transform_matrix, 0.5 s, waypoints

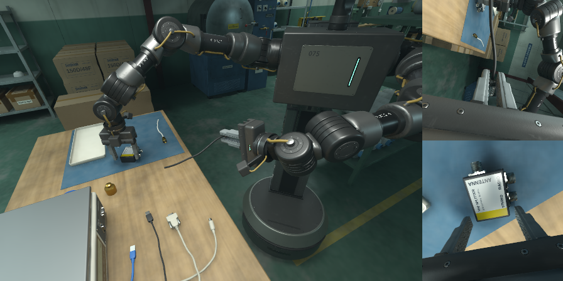R 517 -673 33, 0 0 -100, -37 93 0, 73. L 505 -279 196, -45 -86 -23, -13 -19 97, 13. Camera 961 -152 513, -77 -29 -57, -33 94 -3
right matrix: -0.929 -0.369 -0.002 0.517 -0.369 0.929 0.000 -0.673 0.002 0.001 -1.000 0.033; gripper: 0.073
left matrix: 0.885 -0.133 -0.446 0.505 -0.465 -0.194 -0.864 -0.279 0.029 0.972 -0.234 0.196; gripper: 0.013

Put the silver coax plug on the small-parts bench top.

right matrix: -0.732 -0.675 0.093 0.502 -0.667 0.738 0.105 -0.614 -0.140 0.015 -0.990 0.119
left matrix: 0.885 -0.134 -0.446 0.505 -0.465 -0.193 -0.864 -0.279 0.030 0.972 -0.233 0.197; gripper: 0.000
